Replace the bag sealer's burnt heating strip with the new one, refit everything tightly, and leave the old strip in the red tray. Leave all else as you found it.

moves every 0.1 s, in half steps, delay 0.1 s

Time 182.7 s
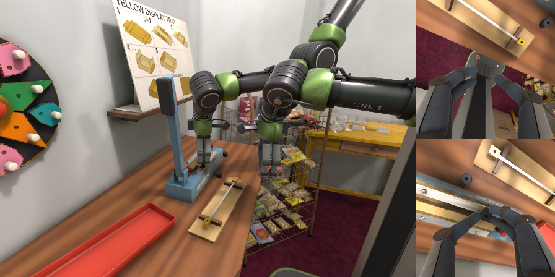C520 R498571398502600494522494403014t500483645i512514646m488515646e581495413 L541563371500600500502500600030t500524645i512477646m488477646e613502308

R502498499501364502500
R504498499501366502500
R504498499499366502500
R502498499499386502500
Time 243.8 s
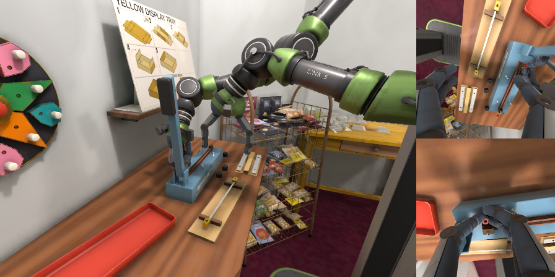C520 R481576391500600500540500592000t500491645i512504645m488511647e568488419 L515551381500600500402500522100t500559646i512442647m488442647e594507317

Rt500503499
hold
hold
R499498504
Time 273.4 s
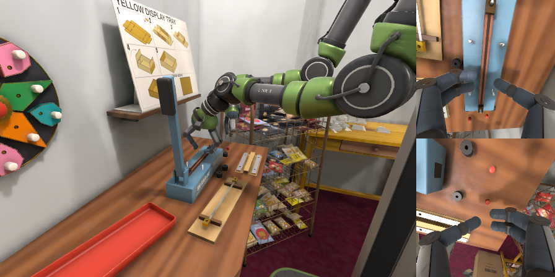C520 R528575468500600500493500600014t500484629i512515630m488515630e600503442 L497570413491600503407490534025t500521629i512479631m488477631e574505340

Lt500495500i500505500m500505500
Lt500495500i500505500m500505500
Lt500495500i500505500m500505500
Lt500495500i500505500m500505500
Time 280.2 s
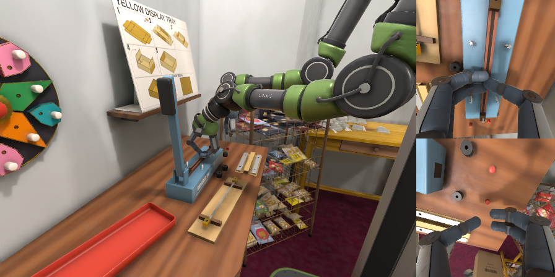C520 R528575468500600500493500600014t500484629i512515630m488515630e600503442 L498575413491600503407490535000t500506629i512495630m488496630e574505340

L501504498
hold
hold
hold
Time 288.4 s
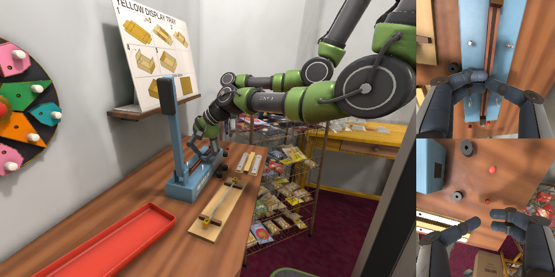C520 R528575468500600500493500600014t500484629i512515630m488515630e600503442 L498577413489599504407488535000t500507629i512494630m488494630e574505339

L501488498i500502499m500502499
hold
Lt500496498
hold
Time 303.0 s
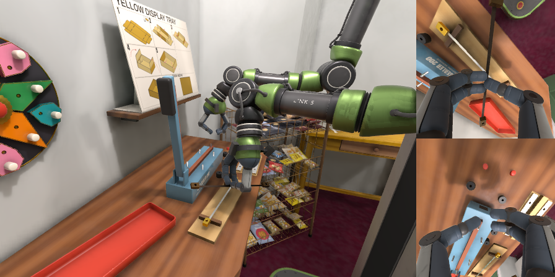C520 R510567450502600500599498515014t500484630i512515630m488515631e610506432 L518575363477597511537519409000t500506628i512494630m488494630e592507320

L462520434526398490500m500501500
L457518438526398488500
L452516443525398486500
L447514447525398486500
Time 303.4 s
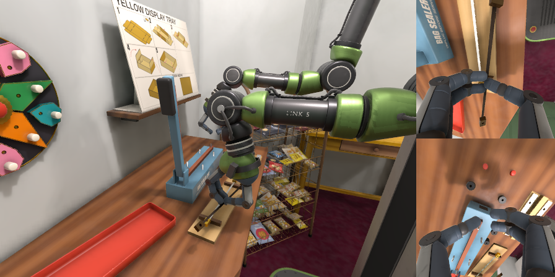C520 R510567450502600500599498515014t500484630i512515630m488515631e610506432 L512579352475596512583527451000t500506628i512494630m488494630e590507323

L442510451525398484500
L438508454522398483500i500501499
L437506458520398482500
L435504463519396480500
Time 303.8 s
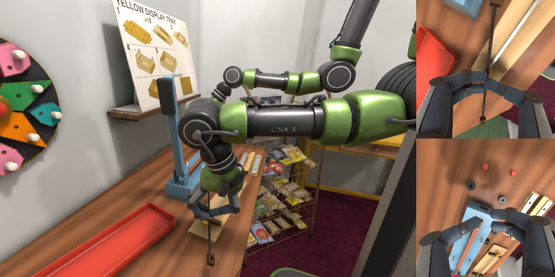C520 R510567450502600500599498515014t500484630i512515630m488515631e610506432 L502581343477597511597521511000t500506628i512494630m488494630e582507325

L432504466517396480500
L427502472515396481500i500501500
L426500476513396480500
L423498479511396480500
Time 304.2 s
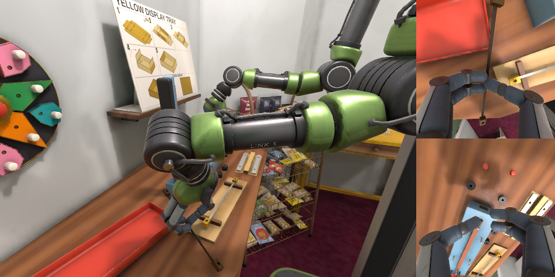C520 R510567450502600500599498515014t500484630i512515630m488515631e610506432 L490582337483598509574507567000t500506628i512494630m488494630e571506324

L422498482509396481500
L420498484507396481500
L421498488506394484500
L421496488504394486500
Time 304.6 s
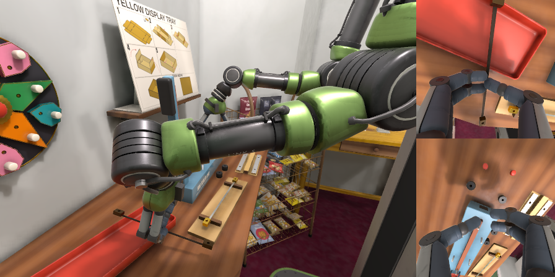C520 R510567450502600500599498515014t500484630i512515630m488515631e610506432 L476582334490599506521496598000t500506628i512494630m488494630e561504322

L420496490505394488500
L420498490504396493500
L424500491505402494500
L437500492504418499500
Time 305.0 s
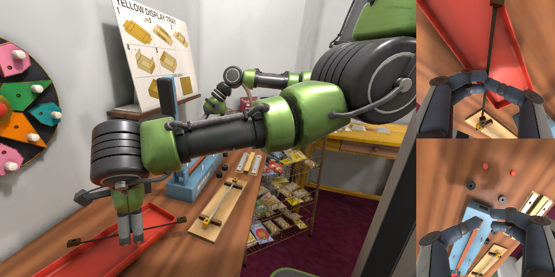C520 R510567450502600500599498515014t500484630i512515630m488515631e610506432 L462582332496600505459494591000t500506628i512494630m488494630e554502321

L453498495502438501500
L474498497501462502500
hold
hold
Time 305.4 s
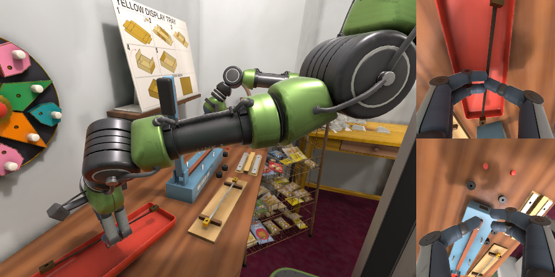C520 R509567450502600500599498515014t500484630i512515630m488515631e610506432 L452583331495600505426493567000t500506628i512494630m488494630e550500322

hold
hold
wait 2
L504498501
hold
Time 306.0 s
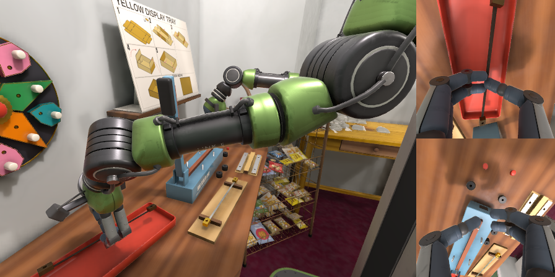C520 R510567450502600500599498515014t500484630i512515630m488515631e610506432 L452583331495600504425493565000t500506628i512494630m488494630e550500322

hold
hold
L501506498
L502514493
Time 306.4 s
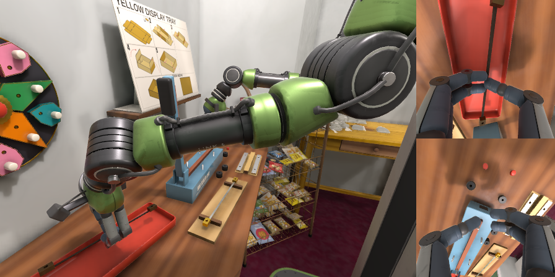C520 R510567450502600500599498515014t500484630i512515630m488515631e610506432 L452583331495600504425493565000t500506628i512494630m488494630e551500322

L502522491
L501526489
L502524491
L501522496
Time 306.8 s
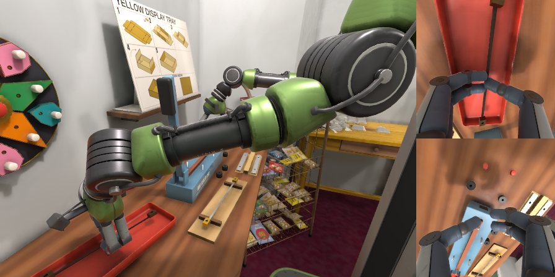C520 R510567450502600500599498515014t500484630i512515630m488515631e610506432 L452587329495600504425493565000t500506628i512494630m488494630e549500322

L502518499
L502514499
hold
hold
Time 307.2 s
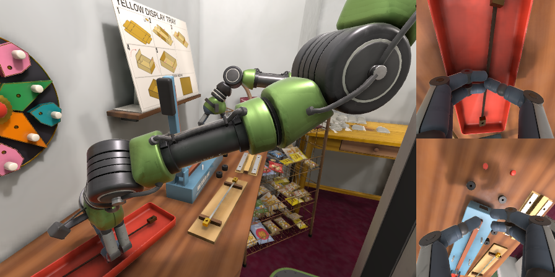C520 R510567450502600500599498515014t500484630i512515630m488515631e610506432 L452590329495600504425493565000t500506628i512494630m488494630e547499321

hold
L502498501
L502502501
L502506501
L502508501
L502508499
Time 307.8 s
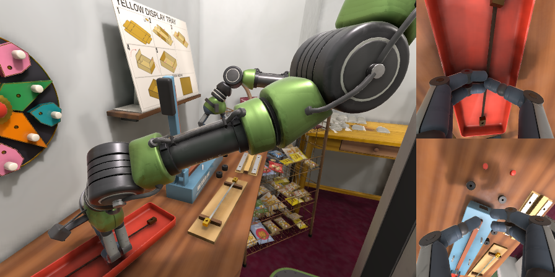C520 R510567450502600500599498515014t500484630i512515630m488515631e610506432 L452591329495600504425493565000t500506628i512494630m488494630e546498321

L504508499
L504508499
L502498501
hold
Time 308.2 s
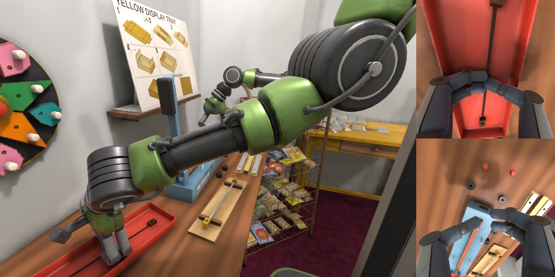C520 R510567450502600500599498515014t500484630i512515630m488515631e610506432 L452592329495600504425493565000t500506628i512494630m488494630e545498321

hold
L502498499
hold
hold
R504498499500496500500 Lt500498500
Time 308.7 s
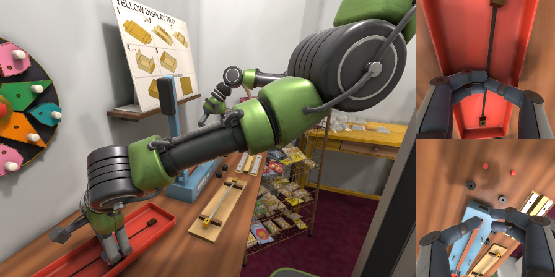C520 R509567450502600500599498515014t500484630i512515630m488515631e610506432 L452592329495600504425493565000t500506628i512494630m488494630e545498321

R505498490501482502500 Lt500499500
R506500477501462502500 Lt500503500i500497500m500497500
R510500462501436504500 Lt500506501i500494500m500494500
R512500450501414504500 L502498501t500507502i500494501m500494501
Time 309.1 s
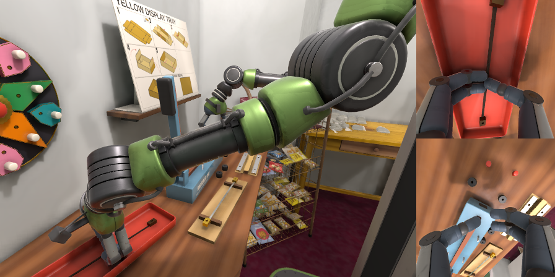C520 R510567447502600501596498528014t500484630i512515630m488515631e610506432 L452592329495600504425493565000t500507628i512493630m488493630e545498321

R515498444502400506500 L502492501t500506501i500495501m500495501
R513498440504394505500 L502486501t500505501
R513498438504392505500 L502476499t500502500
R513498438506392505500 L502468499
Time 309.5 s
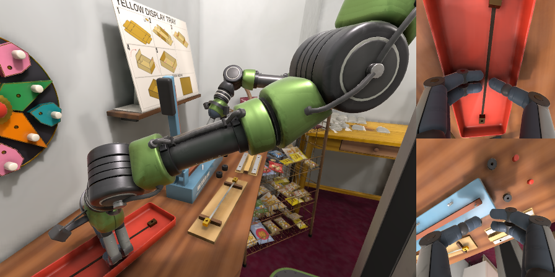C520 R512567438498600503565499576014t500484630i512515630m488515631e610506431 L452591329495600504425493565009t500514629i512488631m488488630e546498321

R513500438506394505500 L502458499t500499500
R513502440508394506500 L502452501
R513502440511394507500 L504444501
R515506439512394507500 L502440501
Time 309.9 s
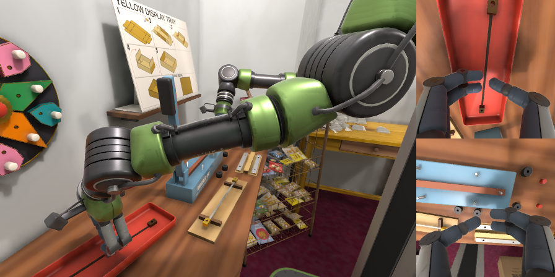C520 R514567427492600505508496600014t500484630i512515630m488515631e606505431 L452584329495600504425493565009t500514629i512487631m488487631e549500321

R511506438512394507500 L502440499
R511510438515394508500 L502446499
R510512441517394508500 L502462499
R510514443519394509500
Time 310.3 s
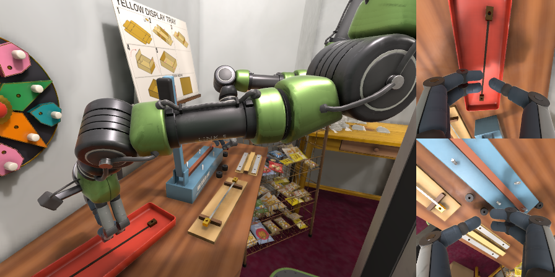C520 R515569417484599506448486584014t500484630i512515630m488515631e602505429 L452575329495600504425493565009t500514629i512487631m488487631e553501322

R506516444521396508500
R506518444523396508500
R506518444527396507500
R505516446529396506500
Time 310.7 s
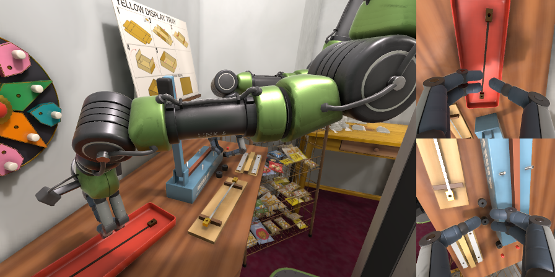C520 R516572407475597506410475536014t500484630i512515630m488515631e599504425 L452573329495600504425493565009t500514629i512487631m488487631e553501322

R506516448530396504500
R504516449530398502500
R502516451530398497500
R500514452532398495500
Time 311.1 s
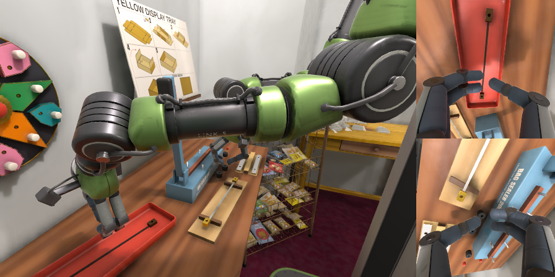C520 R516575398469595506408472473014t500484630i512515630m488515631e598503419 L452573329495600504425493565009t500514629i512487631m488487631e553501322

R501512454533398492500
R501510454532398488500
R500508456531398487500
R498508457531398485500
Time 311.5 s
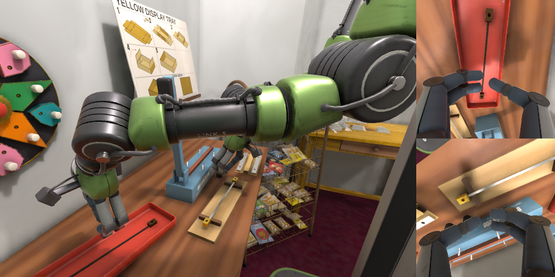C520 R516577390471595506440487421014t500484630i512515630m488515631e596502413 L452573329495600504425493565009t500514629i512487631m488487631e553501322

R500508458531398485500
R498506459528398483500
R499504461526398484500
R501504460524398482500
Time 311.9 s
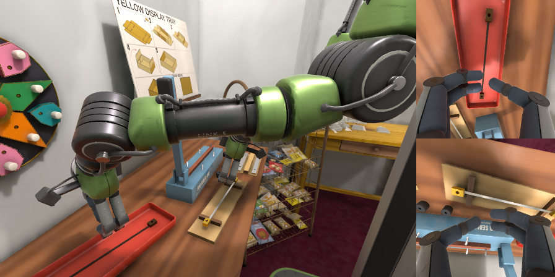C520 R515579382477597507496506400014t500484630i512515630m488515631e596501409 L452573329495600504425493565009t500514629i512487631m488487631e553501322

R501504460525398484500
R501504460523396485500
R501504460521398487500
R501504462520402490500
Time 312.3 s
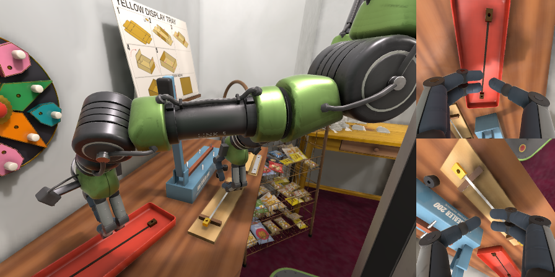C520 R515580375482598508555517418014t500484630i512515630m488515631e598501408 L452573329495600504425493565009t500514629i512487631m488487631e553501322

R501504468517418495500
R501502475512438499500
R502502487506464500500
R503500495502482499500
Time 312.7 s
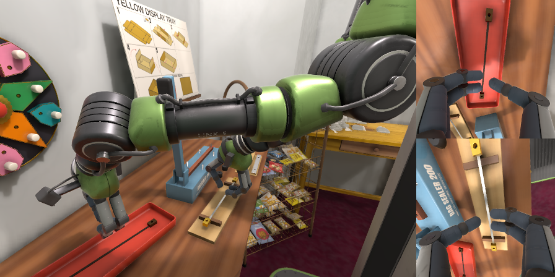C520 R514580370482598509586520453014t500484630i512515630m488515631e602503409 L452573329495600504425493565009t500514629i512487631m488487631e553501322

hold
hold
hold
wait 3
R503498503
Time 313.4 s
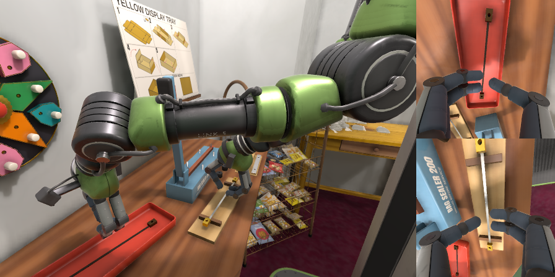C520 R514581369482598509588520457014t500484630i512515630m488515631e603503410 L452573329495600504425493565009t500514629i512487631m488487631e553501322

hold
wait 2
R502510501
R502522501
R501528502
